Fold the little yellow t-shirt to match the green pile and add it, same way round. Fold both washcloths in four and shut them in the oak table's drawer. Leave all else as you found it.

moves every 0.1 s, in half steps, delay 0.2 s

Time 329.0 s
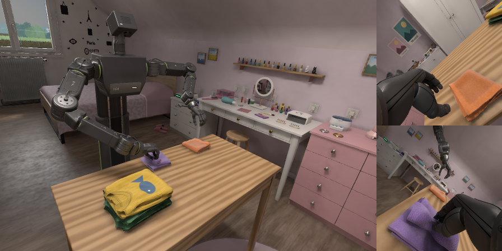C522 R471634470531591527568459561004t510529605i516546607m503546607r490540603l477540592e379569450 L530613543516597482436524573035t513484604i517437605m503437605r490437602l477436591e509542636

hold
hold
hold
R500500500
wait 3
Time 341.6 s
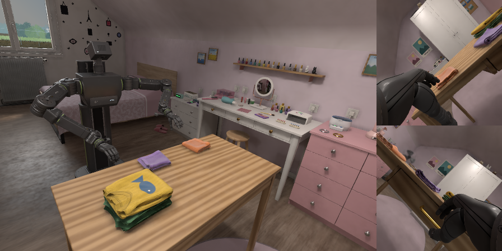C522 R417653484549579462564439454030t513518604i517561605m503561605r489561602l477563592e319588503 L494632564534586461444552564081t512509604i518415606m503413606r489412602l476413587e465581668

R525502477492524488500 L519488470494500493500
R521502480493522489500 L516488475495500495500
R518502483494518491500 L513490480
L508492485497500497500
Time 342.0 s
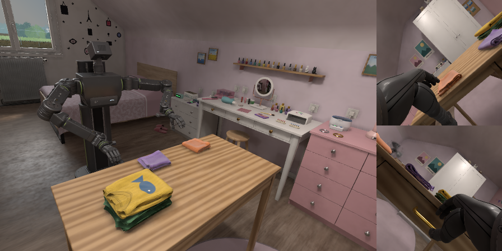C522 R422653479548574452553432449030t513518604i517561605m503561605r489561602l477563592e325594505 L498630558537583458445555563081t512509604i518415606m503413606r489412602l476413587e466581663

R505500495497506497500
hold
hold
R498498501 L498498501
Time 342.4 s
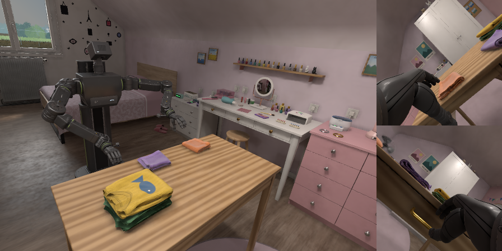C522 R424653477547571447547430447030t513518604i517561605m503561605r489561602l477563592e329597506 L500629556538582457446557562081t512509604i518415606m503413606r489412602l476413587e466582661

hold
R500500500
R503504497
R506510492
R510516489e523510508
R511518487
R513520486
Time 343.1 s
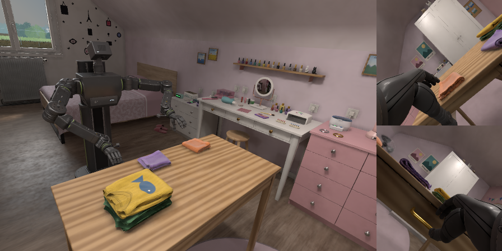C522 R424654476547571447547430447030t513518604i517561605m503561605r489561602l477563592e330597507 L500629556538582457446557562081t512509604i518415606m503413606r489412602l476413587e466582661

R512522484
R513522486
R511520487
R511516489
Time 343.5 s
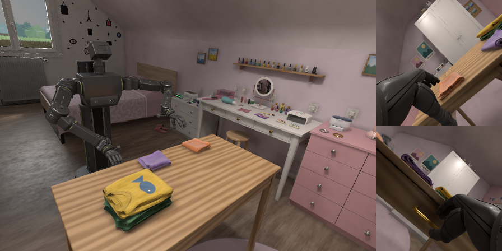C522 R427657474547571447547430447030t513518604i517561605m503561605r489561602l477563592e333599508 L500629556538582457446557562081t512509604i518415606m503413606r489412602l476413587e466582661

R508512492
hold
hold
hold
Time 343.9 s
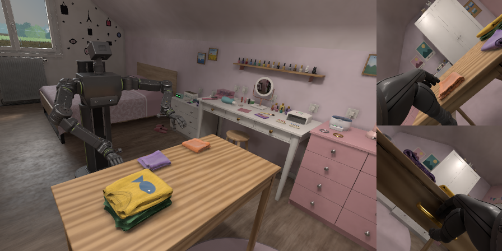C522 R429660472547571447547430447030t513518604i517561605m503561605r489561602l477563592e336602510 L500629556538582457446557562081t512509604i518415606m503413606r489412602l476413587e466582661

hold
Rt500504500i500496500m500495500r500495500l500495500
hold
Rm500495500r500495500l500495500
Rt500503500i500496500m500495500r500495500l500495500
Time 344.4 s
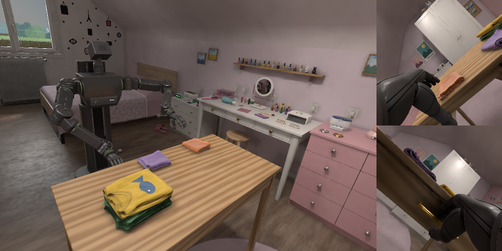C522 R429661472547571447547430447026t513520604i517559605m503558605r489559602l477561592e336602510 L500629556538582457446557562081t512509604i518415606m503413606r489412602l476413587e466582661

Rt500503500m500495500r500495500l500495500
Rt500503500i500496500m500495500r500495500l500495500
Rt500503500i500496500m500495500r500495500l500495500
Rt500503500i500496500m500495500r500495500l500495500
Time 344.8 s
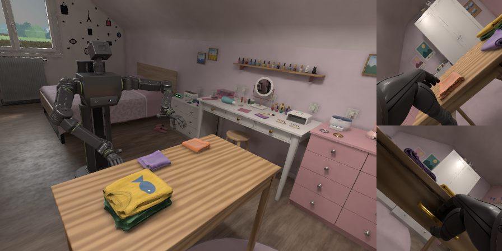C522 R429661472547571447547430447017t513524604i517555605m503552605r489553602l477555592e336602510 L500629556538582457446557562081t512509604i518415606m503413606r489412602l476413587e466582661

Rt500504500i500496500m500495500r500495500l500495500
Ri500496500m500500499r500499500l500495500
Rt499504500i500496500m500500499r500500499l500495500
Rt499504500i500496500l501496500
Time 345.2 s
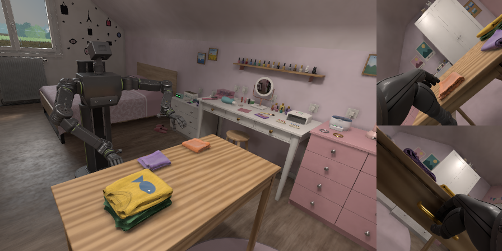C522 R429661472547571447547429447009t513527604i517550605m503548606r489549603l476549592e336602510 L500629556538582457446557562081t512509604i518415606m503413606r489412602l476413587e466582661

Rt500504500i500501500
Rt500504500i500501500
Rt501509497i500494498m500497499r501499500
Rt502519491i499487495m501494497r501497499
Rt504527486i499483493m501491496r501495498l500498499
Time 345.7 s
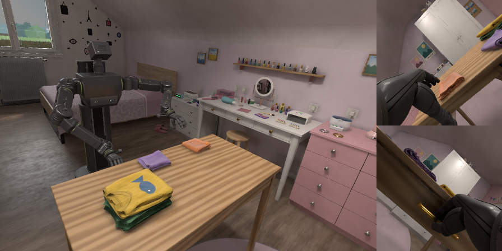C522 R429661472547571447547430447006t513531605i518549605m503549605r489550602l477545592e336602510 L500629556538582457446557562081t512509604i518415606m503413606r489412602l476413587e466582661

hold
Rt503526487
Ri500486494r500497499
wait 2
R491498506
R489498511
R482496517
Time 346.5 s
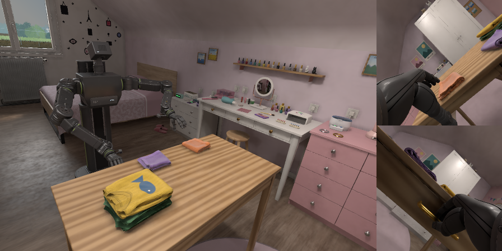C522 R429661472546571447548430447002t513532604i518547605m504547605r490549602l477545592e336602510 L500629556538582457446557562081t512509604i518415606m503413606r489412602l476413587e466582661

R477496523
R473496530t503524487r500495498l501496499e481496493
R469496531e483494492
R468496534
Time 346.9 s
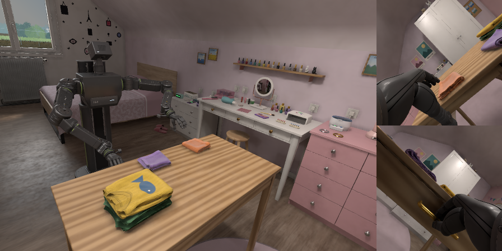C522 R428661473546571447548430448002t513533604i518548605m504548605r490550602l477546592e335602510 L500629555538582457446557562081t512509604i518415606m503413606r489412602l476413587e466582661

R468496536
R466496536
R465496538
R463496539
